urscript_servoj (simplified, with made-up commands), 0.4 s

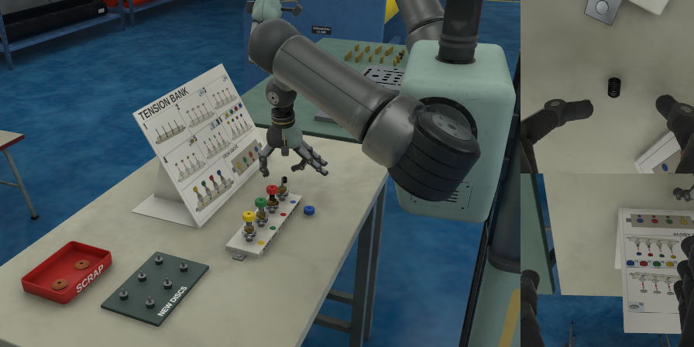R joints -26 146 27 84 -82 49 25, 528 -400 304, 0 0 -100, 0 100 0, 126, tips 0 -75 145, 23 74 147, 0 74 147, -23 74 147. L joints 113 -22 -116 79 -49 27 30, 425 -233 33, -3 -15 -99, 98 21 -6, 58, tips 0 56 145, 23 -100 131, 0 -19 130, -23 -99 133. Torso joints 672. Base. Camera 89 1028 701, 27 -84 -46, -95 -30 -1
right: servoj([-0.4564, 2.5545, 0.4753, 1.4718, -1.4311, 0.8625, 0.4380])
right: rq_move(0)
right: set_thumb([0.000, -0.075, 0.145])
right: set_index([0.023, 0.074, 0.147])
right: set_middle([0.000, 0.074, 0.147])
right: set_ring([-0.023, 0.074, 0.147])
left: servoj([1.9735, -0.3811, -2.0248, 1.3798, -0.8627, 0.4645, 0.5283])
left: rq_move(138)
left: set_thumb([0.000, 0.056, 0.145])
left: set_index([0.023, -0.100, 0.131])
left: set_middle([0.000, -0.019, 0.130])
left: set_ring([-0.023, -0.099, 0.133])
set_torso([0.672])
set_base([0.000, 0.000, 0.0000])

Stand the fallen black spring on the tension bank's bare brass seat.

left: rq_move(145)
left: set_thumb([0.000, 0.051, 0.145])
left: set_index([0.023, -0.102, 0.129])
left: set_middle([0.000, -0.020, 0.130])
left: set_ring([-0.023, -0.103, 0.129])
set_base([0.000, 0.000, -0.0002])
